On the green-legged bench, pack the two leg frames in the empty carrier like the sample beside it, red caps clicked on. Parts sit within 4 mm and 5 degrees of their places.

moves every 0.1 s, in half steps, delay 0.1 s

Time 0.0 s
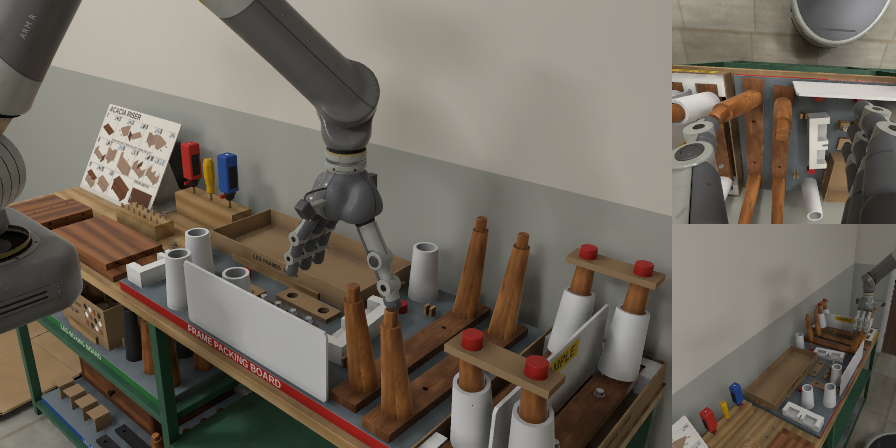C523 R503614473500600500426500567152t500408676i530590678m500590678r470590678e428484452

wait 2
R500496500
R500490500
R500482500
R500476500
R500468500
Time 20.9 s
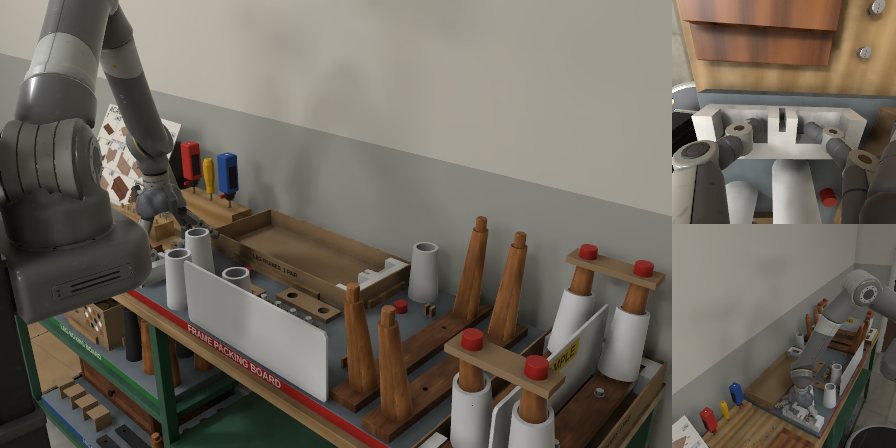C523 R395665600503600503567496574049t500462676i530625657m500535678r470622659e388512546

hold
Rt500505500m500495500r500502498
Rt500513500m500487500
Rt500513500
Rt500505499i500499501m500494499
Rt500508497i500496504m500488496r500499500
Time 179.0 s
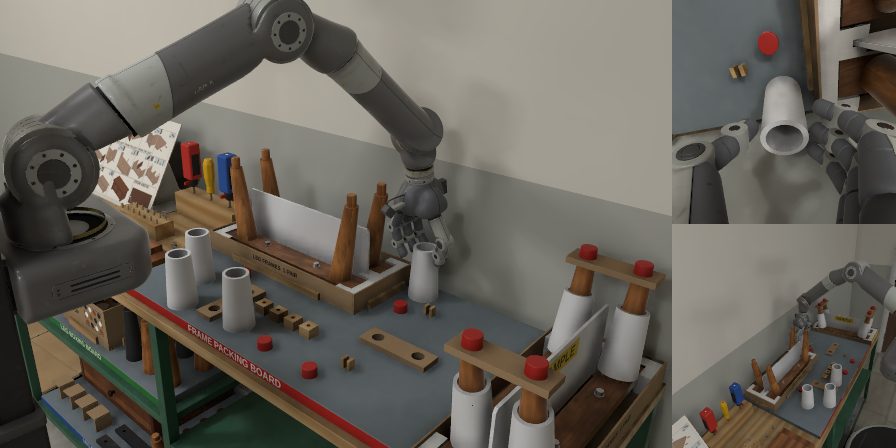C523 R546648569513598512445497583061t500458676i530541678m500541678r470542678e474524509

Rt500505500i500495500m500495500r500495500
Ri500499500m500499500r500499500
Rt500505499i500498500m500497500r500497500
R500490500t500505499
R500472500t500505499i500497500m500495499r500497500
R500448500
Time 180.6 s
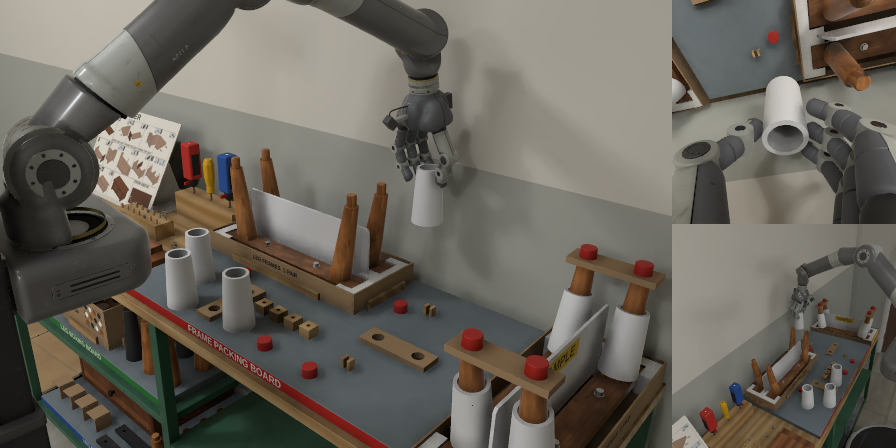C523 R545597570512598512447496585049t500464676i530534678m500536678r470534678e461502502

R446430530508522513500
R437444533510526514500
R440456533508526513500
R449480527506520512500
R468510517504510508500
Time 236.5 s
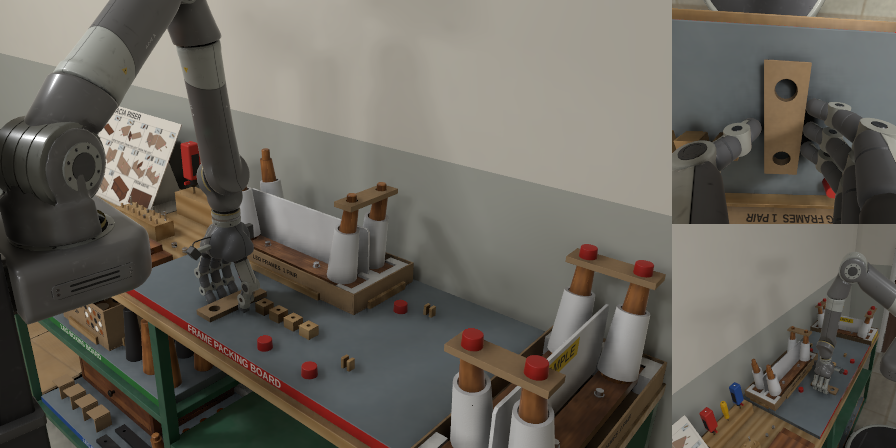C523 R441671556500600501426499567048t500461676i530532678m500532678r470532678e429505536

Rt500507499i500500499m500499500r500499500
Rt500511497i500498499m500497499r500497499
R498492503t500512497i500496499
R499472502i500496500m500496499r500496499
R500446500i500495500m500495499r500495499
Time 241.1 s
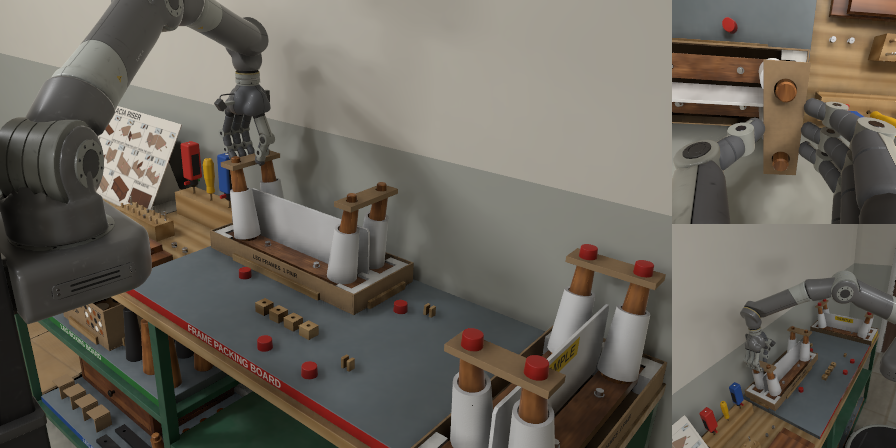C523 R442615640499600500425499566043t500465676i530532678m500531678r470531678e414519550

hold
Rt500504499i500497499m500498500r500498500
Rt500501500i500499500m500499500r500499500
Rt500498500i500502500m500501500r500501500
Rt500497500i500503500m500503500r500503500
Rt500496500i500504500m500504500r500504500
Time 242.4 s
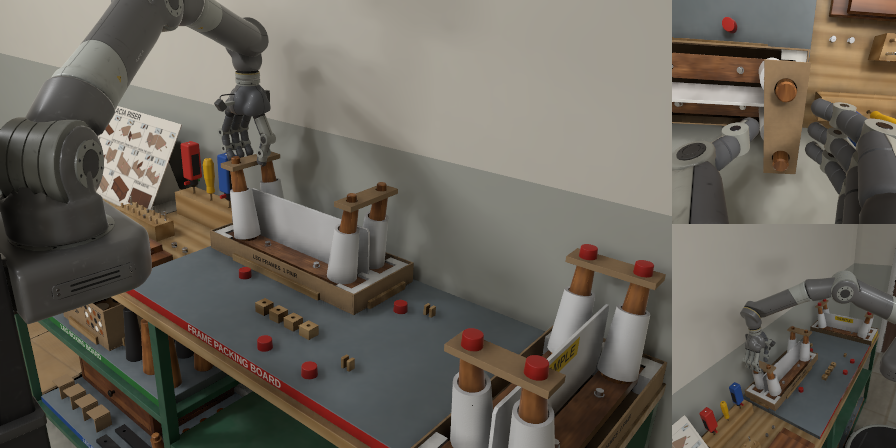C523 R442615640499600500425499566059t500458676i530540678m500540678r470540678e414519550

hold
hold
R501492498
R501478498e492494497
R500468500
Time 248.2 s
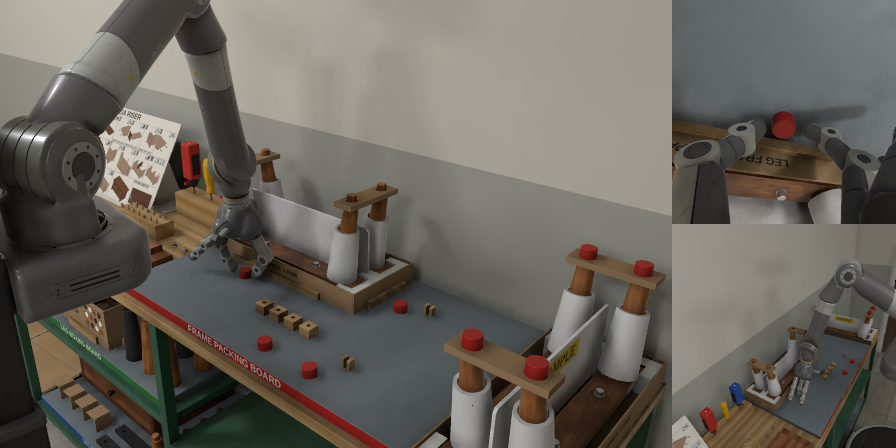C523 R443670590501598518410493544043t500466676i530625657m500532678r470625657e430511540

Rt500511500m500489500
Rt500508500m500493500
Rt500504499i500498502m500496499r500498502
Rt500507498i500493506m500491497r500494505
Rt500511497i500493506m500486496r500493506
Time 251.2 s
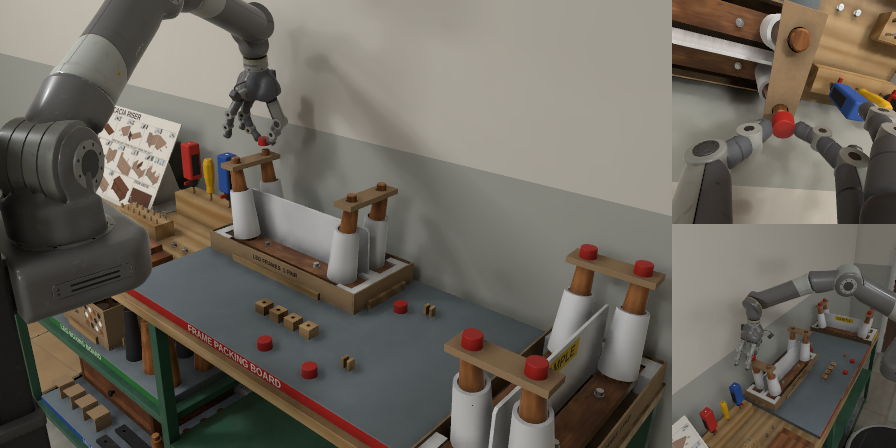C523 R450606649503598518415493553024t500475676i530595676m500522677r470594676e416514546

Rt500504499i500503499m500494498r500503499
Ri500505498r500505498
Ri500505497m500494498r500506497
Ri500504498
R503504500
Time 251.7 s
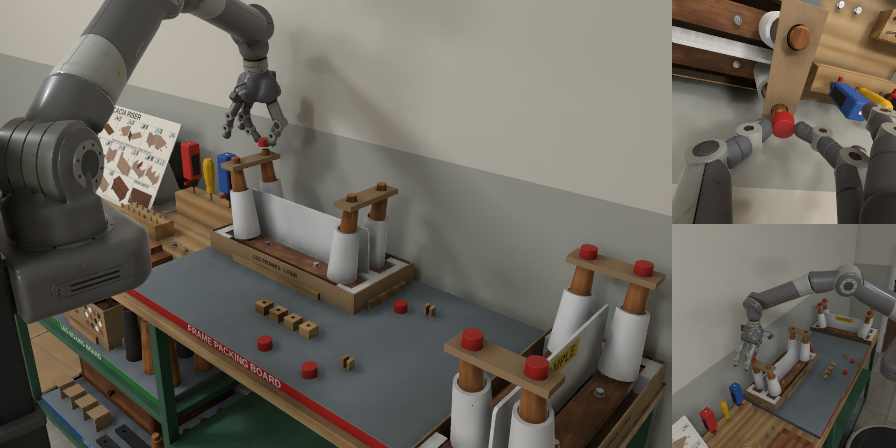C523 R449606649503598518415493553025t500474676i530599674m500522678r470599674e416513546

R507510500
R509516501i500501499r500502499
R504516501
R501514498
R501514498
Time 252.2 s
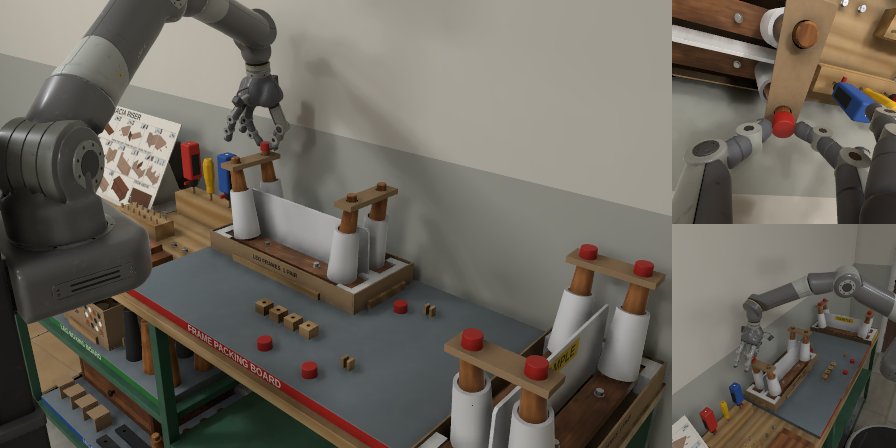C523 R451609650503598518415493553025t500474676i530602673m500522678r470602673e417515547

R500512500
R500506500
hold
hold
R502500501
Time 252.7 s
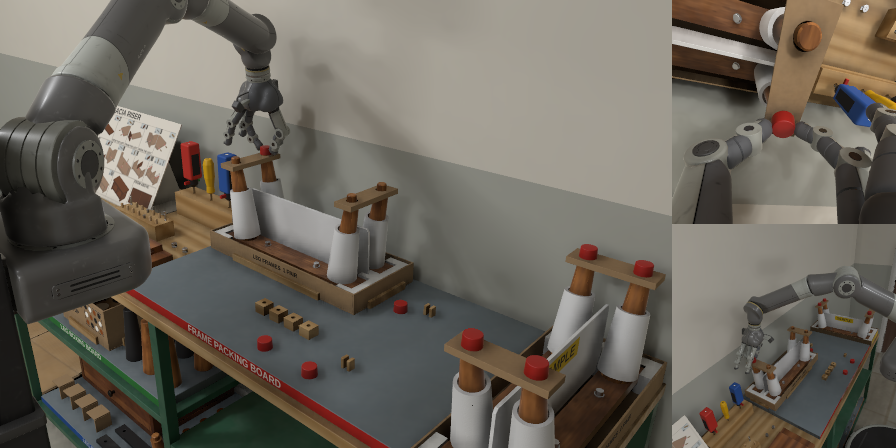C523 R451611649503598518415493553025t500474676i530602672m500522678r470602672e417515547

Rt500502499m500497499
Rt500499500m500499500
Rt500498500m500501500
Rt500497500m500503500
Rt500496500m500504500
Rt500497500
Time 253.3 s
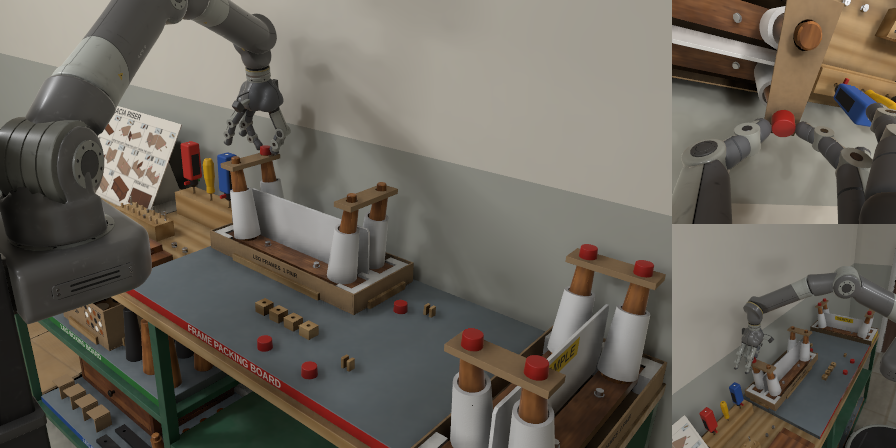C523 R451611649503598518415493553031t500471676i530602672m500525678r470602672e417515547

Ri500511494m500503500r500511494
Ri500514492r500515491
R498490499i500514491r500516489
R497474498i500512491r500511491
R488468503i500509493r500508494
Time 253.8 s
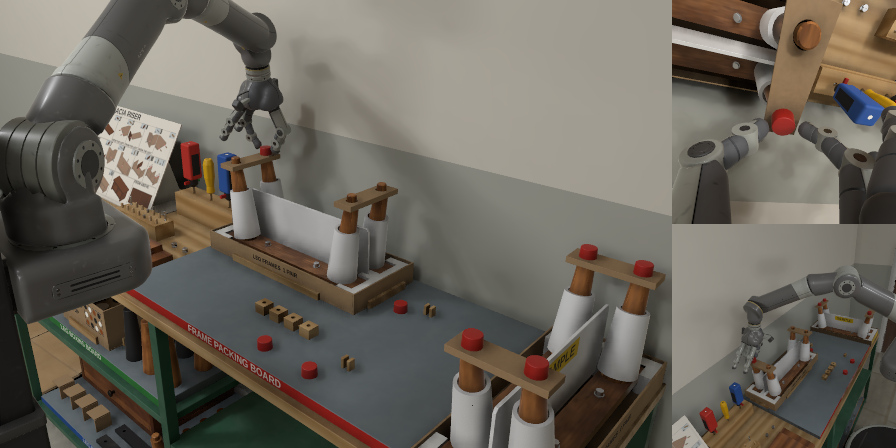C523 R451609649503598519415493553035t500469676i530618662m500528678r470620661e417514546

R473476513i500506495
R464492519r500503498
R467506518
R479514512i500501499
R494518505i500502498
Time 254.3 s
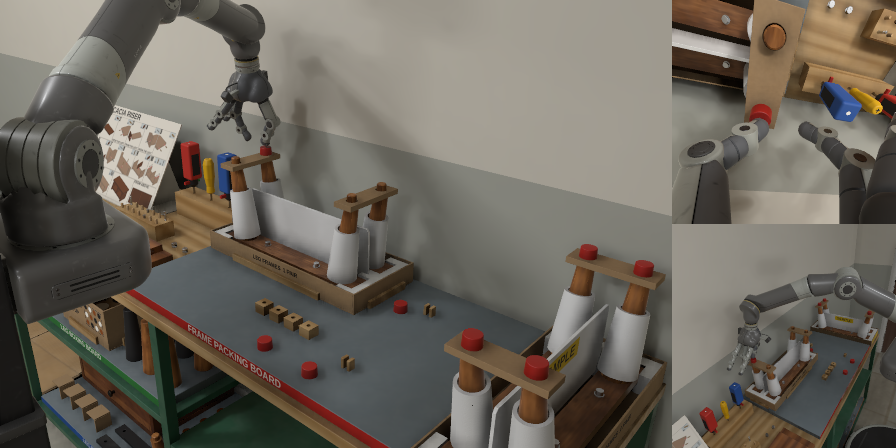C523 R443607653504598518415493553035t500469676i530623659m500528678r470625657e414515548

R500524500
R502534497
R503536500
R500534500t500496502
R497522500t500495503
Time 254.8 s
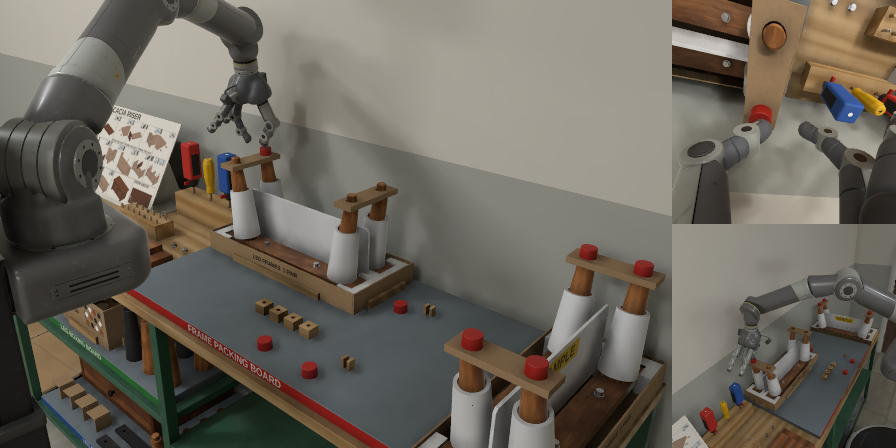C523 R444608653505598519415495553031t500473674i530623659m500528678r470625657e413517549

R496502502t500493503
R505492496t500493503
R526488484
R538492478t500496502e513484489
R533508482t500501500
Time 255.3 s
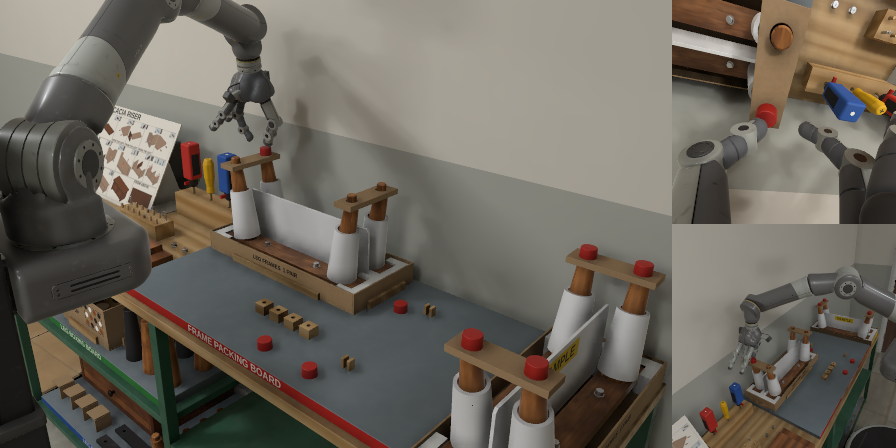C523 R447606651504598518415494553038t500467677i530623659m500528678r470625657e415515547

R518526488
R508536496t500503499
R504528498
R500512500
hold
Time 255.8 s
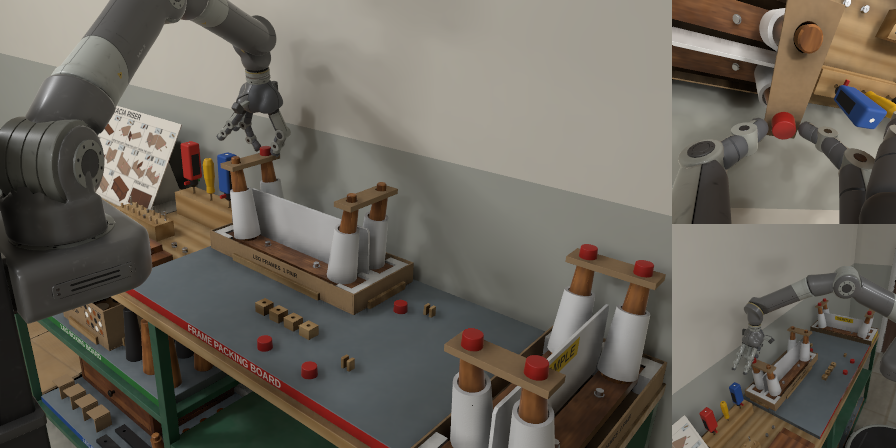C523 R450612649503598518415493553036t500469676i530623659m500528678r470625657e417515547

hold
hold
Rt500506499i500502498m500496500
hold
Rt500506500m500496500
Rt500501500i500502498m500499500r500499501
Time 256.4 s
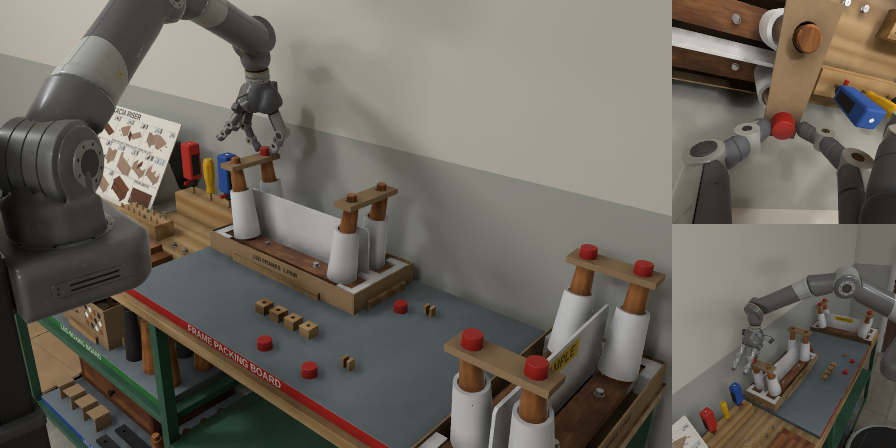C523 R450612649503598518415493553028t500473676i530622660m500524678r470625657e416515547

Ri500501499r500498501
hold
R500498500r500498502
R501494498r500498502
R501492498t500502500i500502498m500499500
R500492500
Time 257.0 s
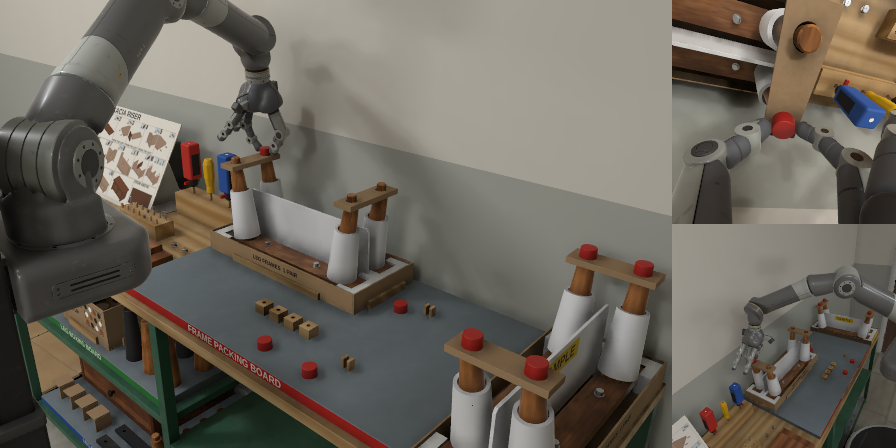C523 R450612649503598518415493553028t500473676i530621661m500524678r470621660e416515547

R500494500i500502498
Rm500499500
Rm500499500
hold
hold
R500496500i500505496
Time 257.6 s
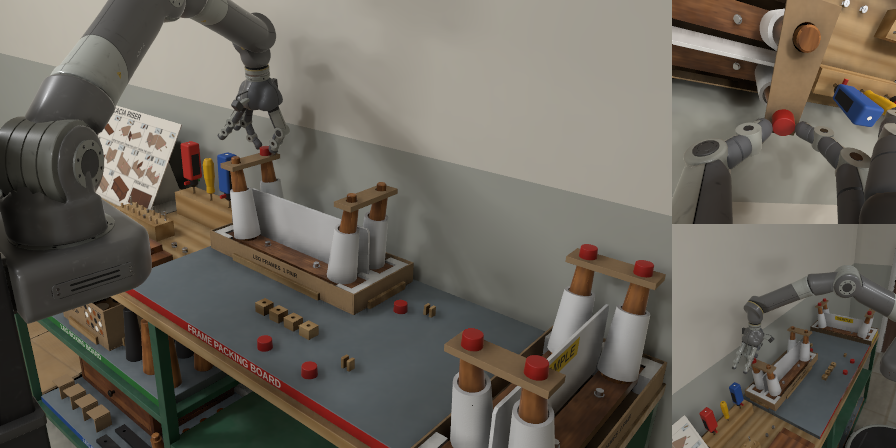C523 R450611649503598518415493553027t500474676i530619662m500524678r470620661e416515547

R500490500t500497500m500503500r500502498
R500476500t500494500i500505496m500507500r500504496
R501462496t500492500i500504496m500508500r500504496
R504452481499502502500
R509456460
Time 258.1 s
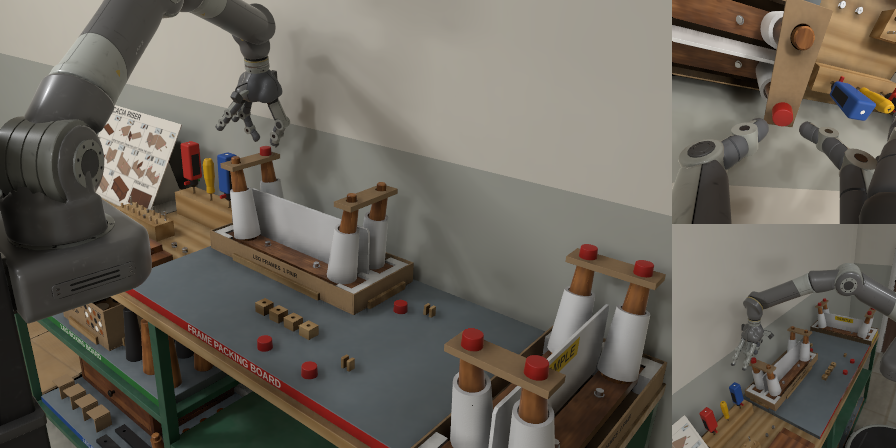C523 R450604648503598518415493553039t500468676i530623658m500530678r470623657e416513546

R516486433496502502500
R521520412493502503500
R524536404494502505500
R523536403494504505500
R523534403495504504500
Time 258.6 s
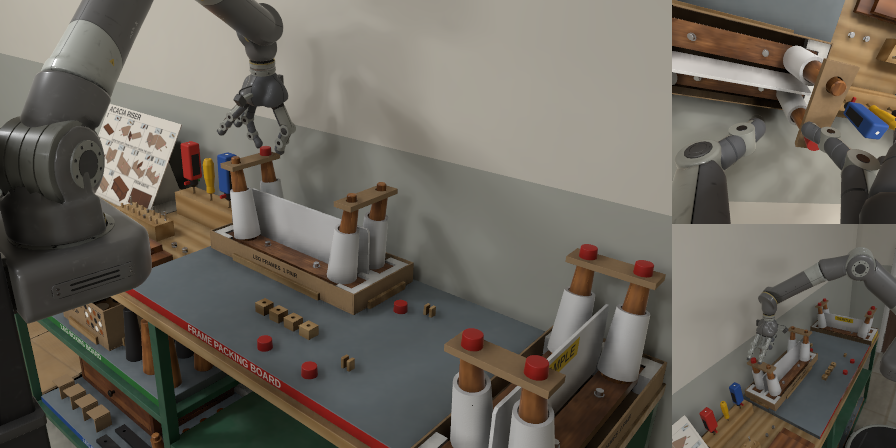C523 R456606627501599515417492555043t500465676i530625657m500532678r470624657e418500535

R523534403495502504500e506472465
R523536403492502504500
R523536403492504504500
R524536404494504505500
R523536403495502504500
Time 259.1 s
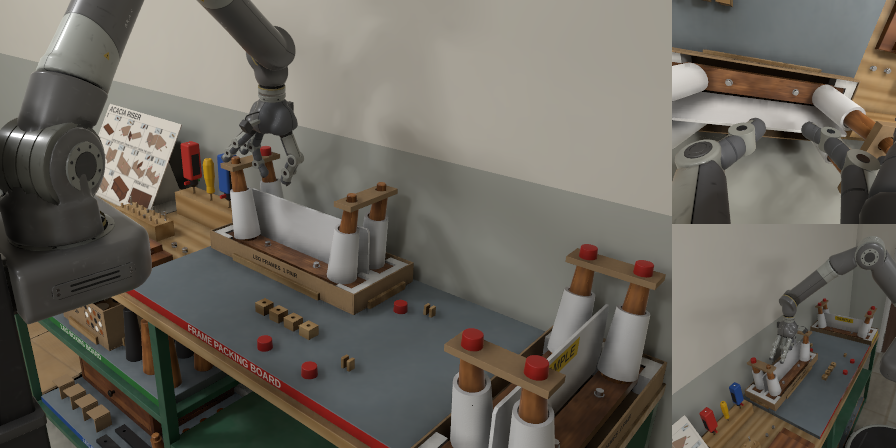C523 R463617597497599510419492558043t500465676i530625657m500532678r470624657e422491522

R523536403493502503500
R523534403492502504500
R524536404494504505500
R524536404495504504500
R523536403495502504500
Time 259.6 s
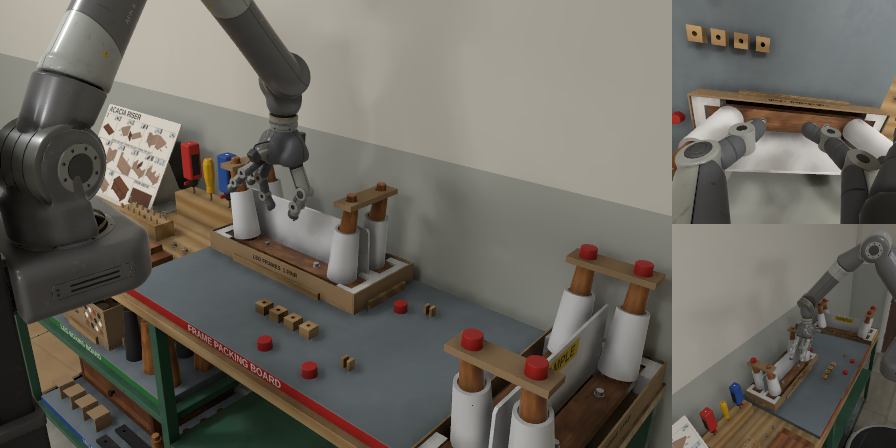C523 R469627570494600505421492561043t500465676i530625657m500532678r470624657e428488515

R521536405493502503500e520498485
R523536403492504504500e521502488
R523536403494504505500e528504485
R523536403495504504500
R524536404493502503500
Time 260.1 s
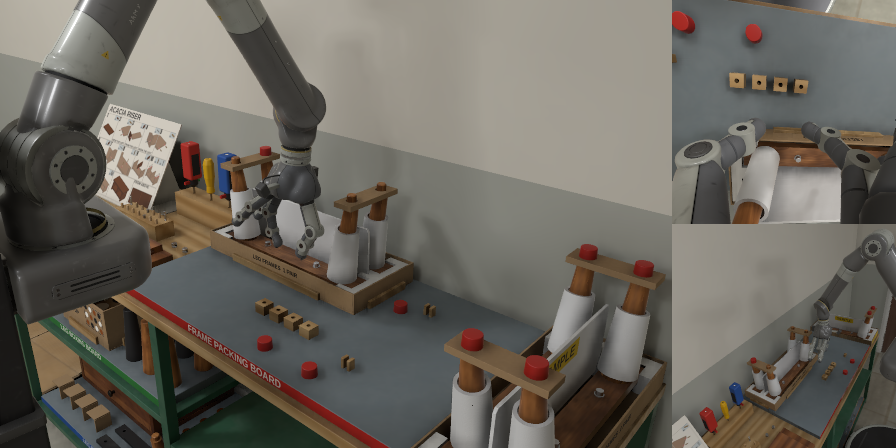C523 R475636546490600501423492563043t500465676i530625657m500532678r470624657e434488511

R524536404493502503500
R524536404495502504500
R523534403495502504500
R523534403495504504500
R521536405495504504500
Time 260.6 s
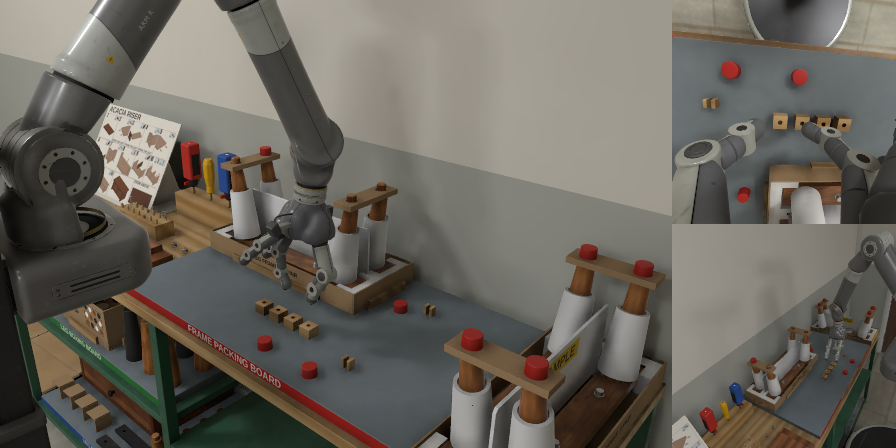C523 R482647516486599496425492565043t500465676i530625657m500532678r470624657e447491503

R521538405493502503500e545524485
R522538415493502503500e543528489
R517540428495502504500e544530487
R510542455e538532495
R506540482
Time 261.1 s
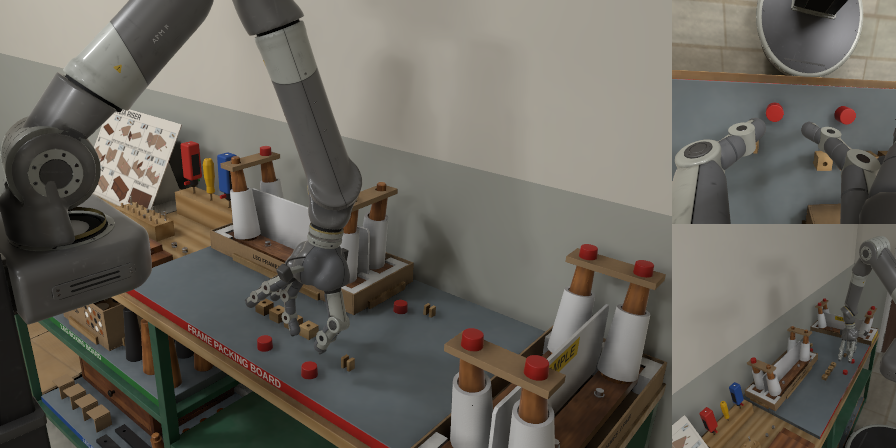C523 R487657496483598492426492567043t500465676i530625657m500532678r470624657e458497499

R500524497
R500506500
hold
R500500500
R500502500
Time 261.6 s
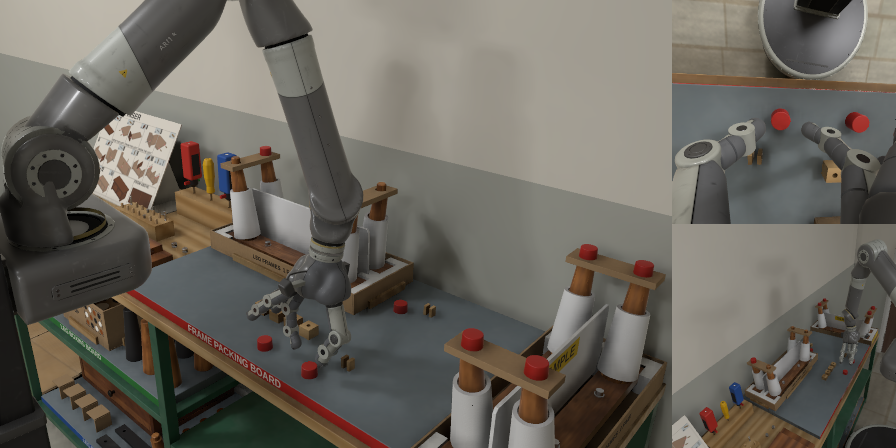C523 R487661495483598492426493567043t500465676i530625657m500532678r470624657e462501500

R500512500
R501524498
R501530498500502500500
R500528500
R497524500
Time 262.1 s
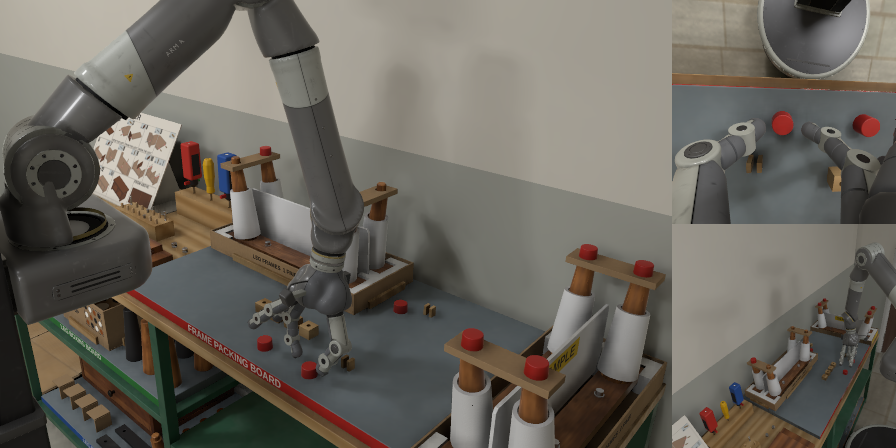C523 R487667495483598492427493568043t500465676i530625657m500532678r470624657e466506500

R500518500
R500510500
hold
R500502500
hold
R500502500500500500500t500505500m500496500
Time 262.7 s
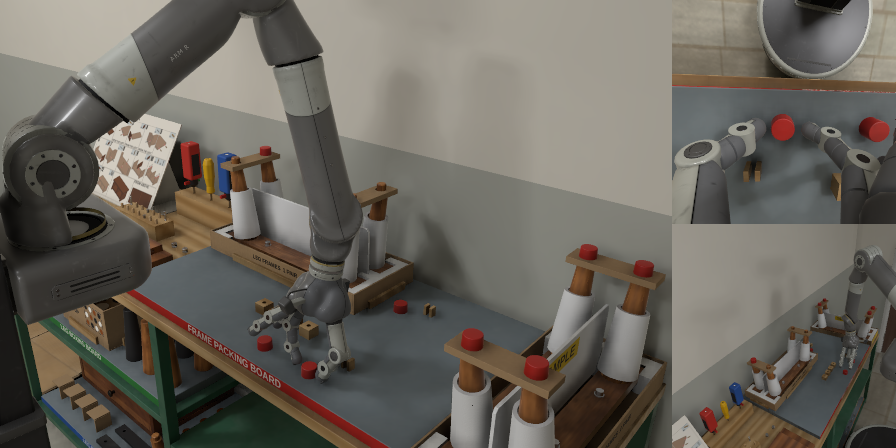C523 R487670495483598492427493568043t500466676i530625657m500532678r470624657e467508501

Rt500512500m500488500
Rt500503499i500499501m500495499r500499501
Rt500508498i500494505m500491497r500497503
Rt500512496i500493506m500486495r500494505
Rt500511497i500492506r500492506
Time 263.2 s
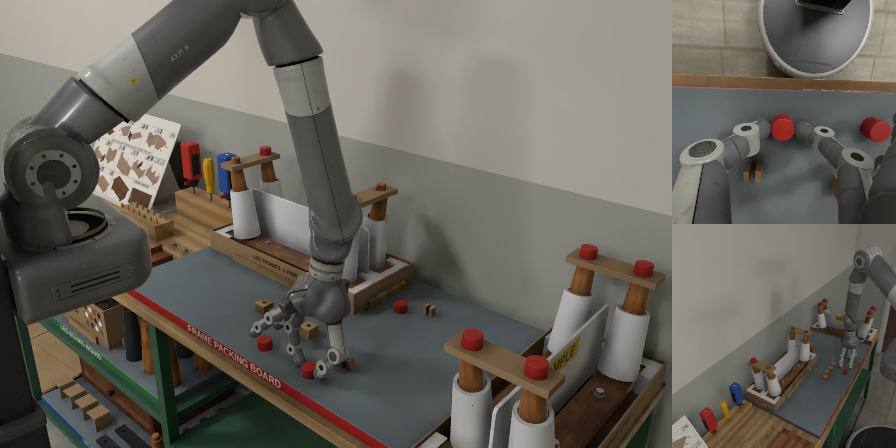C523 R487670495484598492427494568025t500473675i530620661m500522676r470621659e467508501

R500496500i500492506r500492506
R500478500i500492506r500492506
R500456500t500508498i500492505r500492505
R501432508i500492505r500492505
R505418523i500492505m500488496r500492505
